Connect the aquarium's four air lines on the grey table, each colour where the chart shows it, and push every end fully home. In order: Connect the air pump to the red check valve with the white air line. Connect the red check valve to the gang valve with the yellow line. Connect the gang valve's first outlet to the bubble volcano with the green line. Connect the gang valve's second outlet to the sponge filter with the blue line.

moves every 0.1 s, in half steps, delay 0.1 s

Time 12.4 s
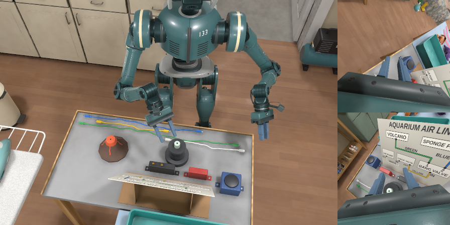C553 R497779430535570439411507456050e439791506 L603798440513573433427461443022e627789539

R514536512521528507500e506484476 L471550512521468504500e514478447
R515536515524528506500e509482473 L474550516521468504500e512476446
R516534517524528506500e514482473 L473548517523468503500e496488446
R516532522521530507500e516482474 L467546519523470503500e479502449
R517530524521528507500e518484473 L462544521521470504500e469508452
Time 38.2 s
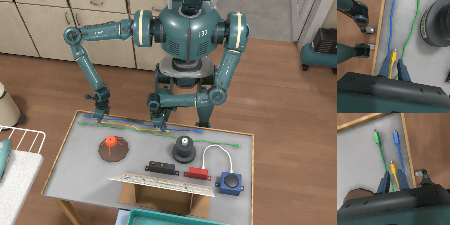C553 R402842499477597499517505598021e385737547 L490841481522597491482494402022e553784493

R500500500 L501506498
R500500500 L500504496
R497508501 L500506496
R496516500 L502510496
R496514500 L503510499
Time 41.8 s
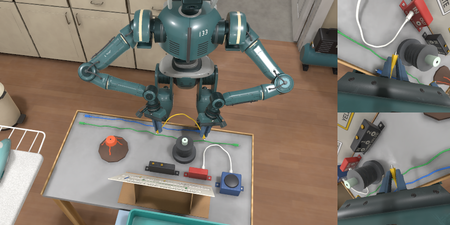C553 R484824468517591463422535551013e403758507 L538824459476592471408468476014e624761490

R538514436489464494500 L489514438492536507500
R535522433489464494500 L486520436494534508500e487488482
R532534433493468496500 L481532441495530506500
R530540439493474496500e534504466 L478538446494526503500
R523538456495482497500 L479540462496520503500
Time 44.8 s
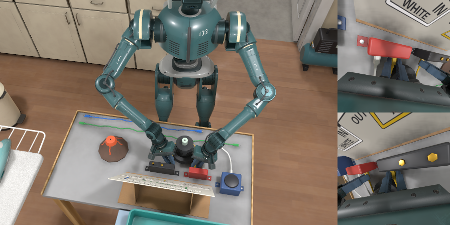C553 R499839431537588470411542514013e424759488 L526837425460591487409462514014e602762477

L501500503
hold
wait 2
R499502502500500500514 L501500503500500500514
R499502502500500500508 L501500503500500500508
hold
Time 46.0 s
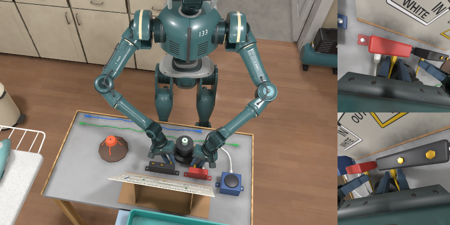C553 R498838433536588469410542515021e422758489 L527836426460591487409462513022e604761478

R441444562503528506500 L541444521503472495500
R431460577504534509500 L542460524504468493500
R426480586506536510500e440484555 L537480524504466493500
R425494592506536510500e446488556 L535494523506466492500e524484510
R425500592506534510500 L534500522506466492500
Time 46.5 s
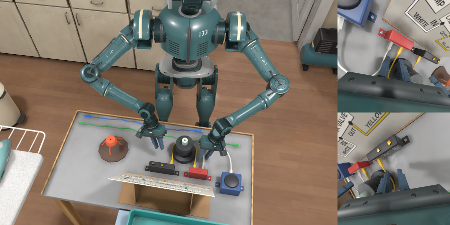C553 R483826449522591465415536538021e406752500 L537824431468593480406466490022e616753481

R424502594506534510500 L534500522504466493500
R425502592506536510500 L534502526504466493500
R426502595506536510500 L535502525504464493500
R426504595506536510500 L533502524505464491500
R423502593506536510500e468476567 L535502525505466491500
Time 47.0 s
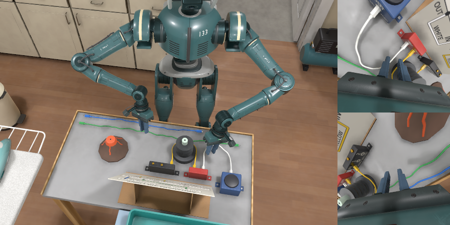C553 R463826473503593464428527564021e394750517 L546824437481595476412473460022e621752484

R418502588506536510500 L535502525504466493500
R410502577506536510500 L538502527504466493500
R402502566506536510500 L542502528505464491500
R391500545505536512500 L542500531506464492500e517494511
R385500526506536510500 L544500532504466493500
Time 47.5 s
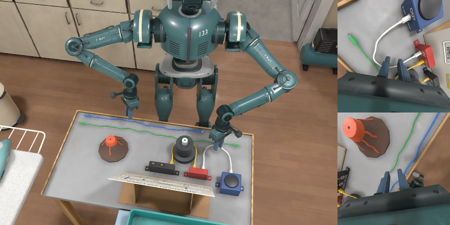C553 R440826494485594471452518585021e386742538 L556824445496597476428480433022e624753487

R382500511506536510500 L545502530504466493500
R382500502506534510500 L544504532505466491500
R382500497506534510500 L542502531505466491500
R382502497506536510500 L542502531504466493500
R382504497505536512500 L543506529504466493500
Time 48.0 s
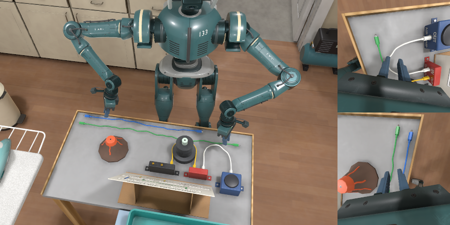C553 R410826497469593483480510597021e385732552 L567825453510598480452487413022e629752491

R386510497503534511500 L542514528506466492500
R404528498504532509500 L535532525505468494500
R427546498503528506500 L528548519504472493500e497518505
R458552498503522506500 L519552512503480495500e488516496
R481544501502514505500 L506546505502486496500e487518495
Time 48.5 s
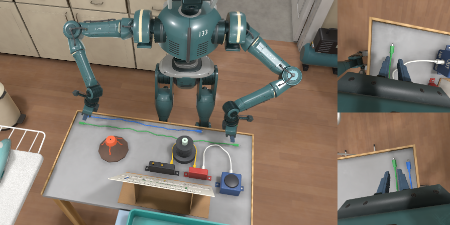C553 R383832496458591499509506599021e385733550 L577831460520597488478493403022e631755494

R496526500501508503500 L499528502501492498500
L500510500
hold
hold
R493518501 L511516497498500499500
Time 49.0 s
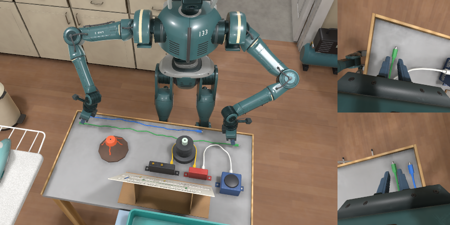C553 R380838496456590503516505599021e385737546 L578837461523597491485494401022e629757494

R485536503 L522532493
R485538503 L521534495
R490526502 L511526497
R496514500 L504516497
R497506501499500502500 L501508498
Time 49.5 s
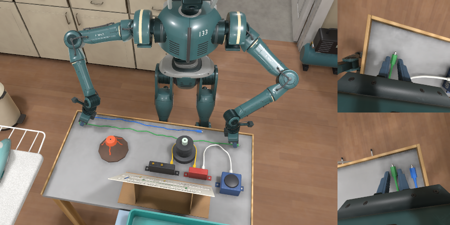C553 R378845496456590503516505599021e385739543 L581843459523597490485494401022e630759495

hold
R500502500
hold
R500502500500500500478 L500500500500500500478
hold
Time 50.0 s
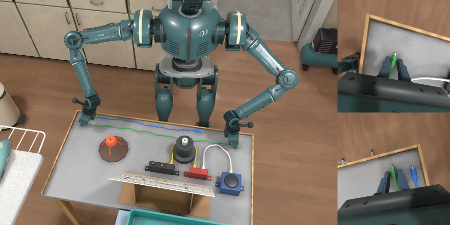C553 R377845497456590502516505599021e385740543 L582845459523597490485494401021e629760495

hold
hold
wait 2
R503474499501498498500 L495476504
R507444499 L491450509500502500500
R512414499499496497500 L483424511500504500500
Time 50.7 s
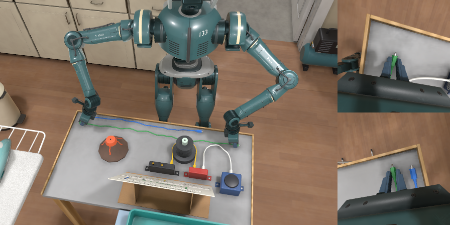C553 R378844497456590502516505599013e385739544 L581843460523597490485494401014e630759495

R516400499498494495500 L474414516501508498500e506468489
R520392497498488487500e502456571 L458410524501512498500e495470479
R524398497496482482500 L448414531502518496500e483476471
R528414499495478475500 L439428536503526495500
R529430497494478472500 L430444536503530495500
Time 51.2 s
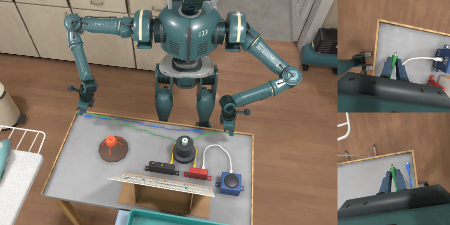C553 R382818496463593497507506600013e385728560 L573821465523597488476494403014e630752492

R531446489494482468500 L420460533503534495500
R533458481493488465500 L414470532503536495500
R533472475494494463500 L408480529503538495500
R535480471495498461500 L407486524503538495500e404504450
R537488467495504461500 L407494519503538495500
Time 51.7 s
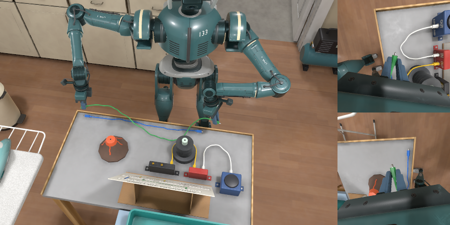C553 R390805493492599489496511599013e387724569 L551811474524596483447498415014e613753479

R536494465495508461500 L409498516502538496500
R536498465495510461500 L411502510502536496500
R534500466497512462500 L414506505502534496500
R533502467496516464500 L421508500502534496500e420488485
R531502466493516465500 L427510493501534498500e427468485
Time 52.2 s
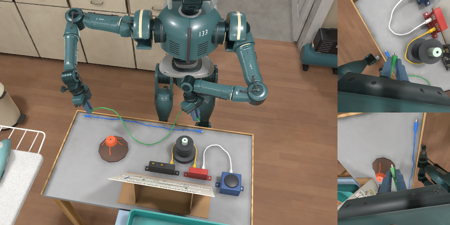C553 R400803484526595485508514599013e386727564 L527810477522595478422503437014e588754471

R531504466492518467500 L431512489501532498500e436470489
R530504468492520467500 L436514485501530498500
R527506469493522469500 L440516480501530498500
R527506469493522469500 L444516478501530498500
R526508471492522469500 L447518472502528496500
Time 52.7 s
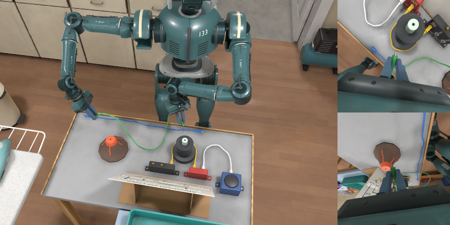C553 R408804476549583473529514595013e385729559 L510814474518595473408507463014e571750469

R525508470492524469500 L449522469502528496500
R527510469493524469500 L451526463501528498500
R529510466492522469500 L452532457501530498500e470514509
R533510463492520469500 L453540446501532498500e471520512
R533508458491520470500 L458550438499532497500
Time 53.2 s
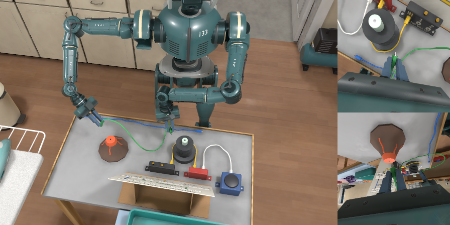C553 R415807467563564456551508586013e385731555 L496820465513595470401510488014e561751470

R532508460491516473500 L468554432499528497500
R527508465493512478500 L476552433501524498500
R521506473495508484500 L486542445500518500500
R514504482497504489500 L493532461500512500500
R509502491 L498516478
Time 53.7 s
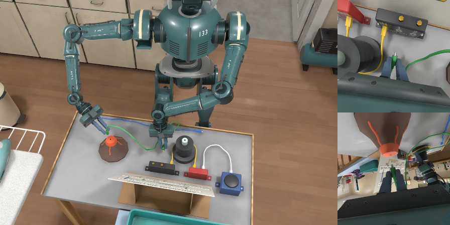C553 R423809458569547444563501578013e385735546 L489833448509595469402513512014e554756474

L499506493500502500500
hold
hold
hold
hold
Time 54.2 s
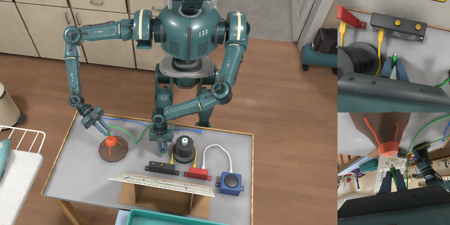C553 R424809457569545444563500578013e385736545 L488835445508595468402513515014e553757475

hold
hold
hold
R500512500498500499500 L503512472505500498500
R503524499498502499500 L505522446510498498500
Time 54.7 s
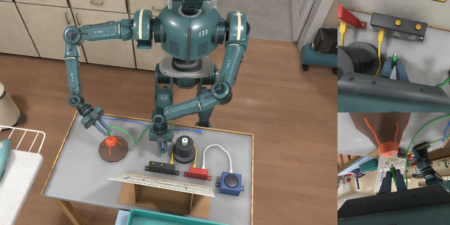C553 R424809457569545444563500578013e385736545 L488835445508595468402513514014e553757475

R503528499 L503518447
R500524500 L496506464503500499500
R500520500 L495500475
R502518501 L496500482
R500518500 L499500484
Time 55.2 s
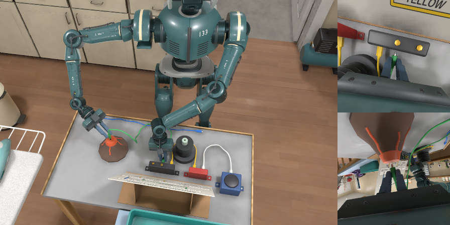C553 R424815457569544443564500577013e385738542 L489838435509596474402514514014e548759477

R500516500 L498500486
R500518500 L498500483
R500520500 L498500483
R500522500 L497500480
R500522500 L497500480
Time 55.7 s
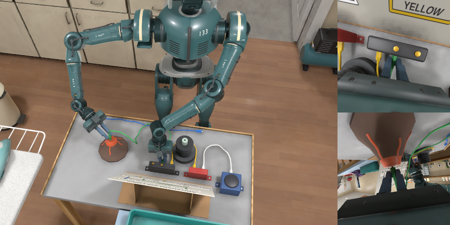C553 R425818457569543442564500577013e386740540 L489838432510596475402514514014e545759479

hold
R500520500
hold
hold
R500508500 L498500495
R499498502 L501500503
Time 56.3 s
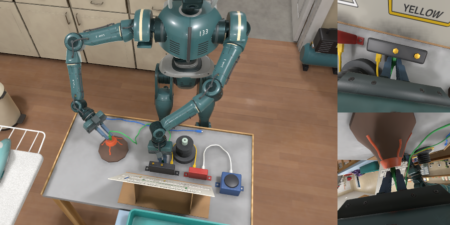C553 R425819457570542442564500577013e386740539 L488838432510596475402514515014e544759480

R499496502
hold
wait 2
R500500500
hold
hold
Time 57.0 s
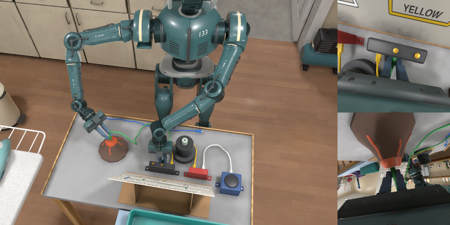C553 R425819457569544443564500577013e386739540 L488838432509596473402513515014e546759478

hold
R499500502500500500515 L501500503500500500514
R499500502500500500508 L501500503500500500508
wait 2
L500498500
R492492507501500503500 L498480504500498500500
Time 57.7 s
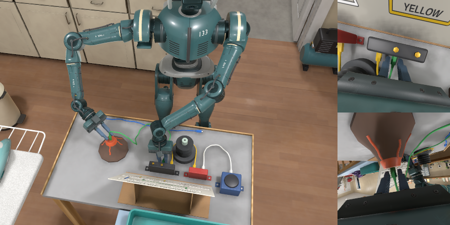C553 R425819457569544443564500577021e386739540 L489838432509596473402513515022e546759478

R483484516502498505500 L496456507500494500500
R474482525506496514500 L499438511497484501500
R468484531512492524500 L502430517496472503500
R462486539515490532500 L511432526496464503500
R458490546514490534500 L521436533496462503500
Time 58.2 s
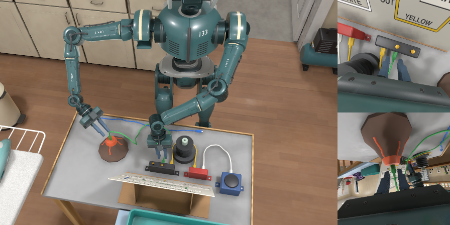C553 R420815462566553447561503579021e385735546 L488826434511596473401513503022e549752475

R457500552514492534500 L533452544495462502500
R458506555515492532500 L543466552495462502500
R461512554516490533500 L550484555496462503500
R463516553516490533500 L553494554496462503500
R466518552516490535500 L555502555496462503500
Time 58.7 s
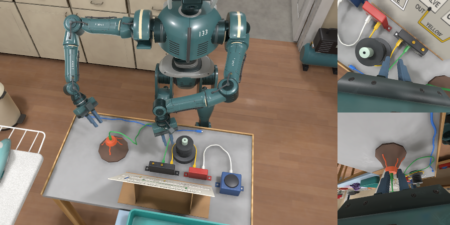C553 R408815475549577460552510585021e385729558 L497815446518595473405509469022e560747470

R466518552516490535500 L556502556496462503500
R466518552514492534500 L556502556497462501500
R465518554514492534500 L555502555497462501500
R466518552516490533500e503490515 L554502557496462503500
R466518552516490533500e503494515 L555502558495462502500
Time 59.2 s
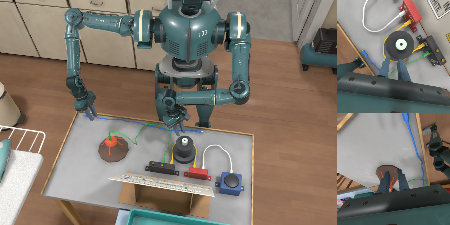C553 R399820489525593474542514590021e386724564 L511815461524594476421505439022e572750469

R464518551514492534500 L555504555495462502500
R465520554514492534500 L555508555497462501500
R468524549516490533500 L552518552497462501500
R470530545516490533500 L547532549496462503500
R476538537516490535500 L538550540496464503500e530554525
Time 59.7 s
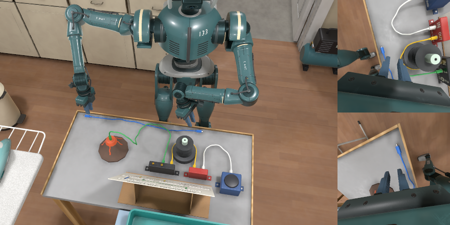C553 R390825502497599488530512595021e387722566 L525816475529594481447500415022e582756471

R483544527516492535500 L528562528495464502500e531596550
R490542515513492532500 L517568515495464502500e525614569
R495536506512492529500 L509564509496468503500e515600571
R497528501510494523500 L503552504497474501500e504568556
R497520501509496518500 L502540501497482501500e501546541
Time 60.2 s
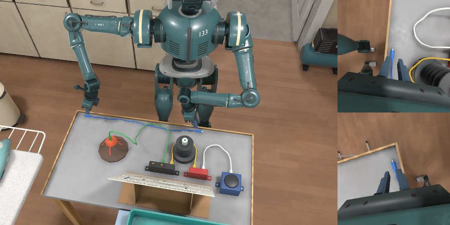C553 R386835508469595499519507598021e385728558 L532832482532594488476495403022e589778484

R498512499 L500522500497490501500e500524522
R500504500501498503500 L500508500
hold
hold
R490520502502500501500 L507518495500496500500
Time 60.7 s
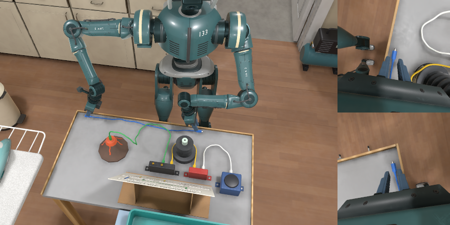C553 R386838508461592501516506599021e385732553 L532837482533594489485494401022e589785490

R483538502 L514536489500492500500
R483538502 L515538492
R490526502 L508526497
R496514500 L504514500
R498508499 L503508499
